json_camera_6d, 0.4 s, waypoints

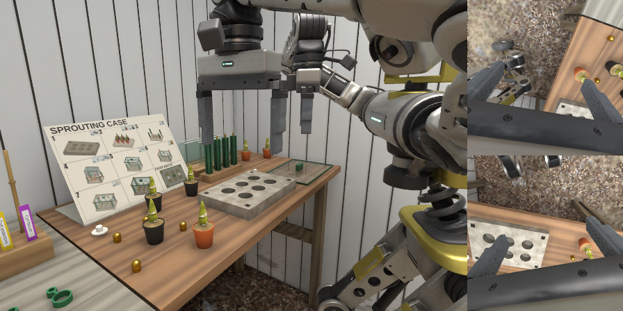R 167 -73 610, 2 97 25, -22 25 -94, 110. L 8 -23 390, 2 97 25, -83 -12 55, 110. Base. Camera 1156, -2 -97 -25
{"right": {"position": [0.167, -0.073, 0.610], "rotation": [0.975, 0.034, -0.221, -0.222, 0.246, -0.943], "gripper": 0.110}, "left": {"position": [0.008, -0.023, 0.390], "rotation": [-0.562, 0.216, -0.799, -0.827, -0.124, 0.548], "gripper": 0.110}, "base": [0.000, 0.000, 0.000]}

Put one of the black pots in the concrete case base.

{"right": {"position": [0.167, -0.073, 0.611], "rotation": [0.975, 0.034, -0.221, -0.223, 0.246, -0.943], "gripper": 0.110}, "left": {"position": [0.009, -0.023, 0.391], "rotation": [-0.561, 0.216, -0.799, -0.827, -0.124, 0.548], "gripper": 0.110}, "base": [0.101, -0.004, -0.073]}
